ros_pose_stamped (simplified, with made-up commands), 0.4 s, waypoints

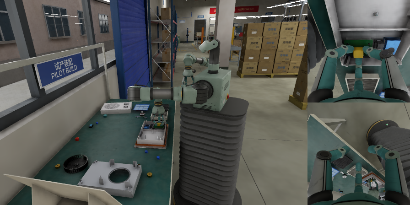R 324 -344 1047, 0 0 -100, -63 78 0, 53, tips 0 -34 147, 30 17 147, -30 17 147. L 368 121 868, -1 2 -100, 60 80 1, 23, tips 0 20 147, 19 -11 147, -15 -9 146. Base. Camera -269 1241 1545, 48 -80 -36, -86 -50 -3
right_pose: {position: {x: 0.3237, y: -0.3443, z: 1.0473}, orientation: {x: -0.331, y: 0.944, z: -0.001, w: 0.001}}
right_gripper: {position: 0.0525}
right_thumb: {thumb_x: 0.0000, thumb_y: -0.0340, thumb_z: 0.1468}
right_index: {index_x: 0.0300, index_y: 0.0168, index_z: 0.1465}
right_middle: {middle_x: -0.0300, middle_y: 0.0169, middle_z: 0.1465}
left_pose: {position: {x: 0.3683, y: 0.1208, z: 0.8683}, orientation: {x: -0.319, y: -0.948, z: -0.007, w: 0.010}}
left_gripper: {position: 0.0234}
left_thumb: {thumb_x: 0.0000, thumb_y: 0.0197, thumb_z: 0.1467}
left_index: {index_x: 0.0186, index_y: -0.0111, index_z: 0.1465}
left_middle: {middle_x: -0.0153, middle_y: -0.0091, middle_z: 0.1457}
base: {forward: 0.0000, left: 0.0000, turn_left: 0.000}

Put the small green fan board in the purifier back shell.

right_pose: {position: {x: 0.3237, y: -0.3442, z: 1.0473}, orientation: {x: -0.331, y: 0.944, z: -0.001, w: 0.001}}
right_thumb: {thumb_x: 0.0000, thumb_y: -0.0342, thumb_z: 0.1468}
right_index: {index_x: 0.0297, index_y: 0.0174, index_z: 0.1472}
right_middle: {middle_x: -0.0297, middle_y: 0.0174, middle_z: 0.1472}
left_pose: {position: {x: 0.3684, y: 0.1211, z: 0.8564}, orientation: {x: -0.319, y: -0.948, z: -0.008, w: 0.010}}
left_gripper: {position: 0.0079}
left_thumb: {thumb_x: 0.0000, thumb_y: 0.0094, thumb_z: 0.1424}
left_index: {index_x: 0.0071, index_y: -0.0013, index_z: 0.1404}
left_middle: {middle_x: -0.0071, middle_y: -0.0044, middle_z: 0.1417}
base: {forward: 0.0002, left: -0.0001, turn_left: 0.000}
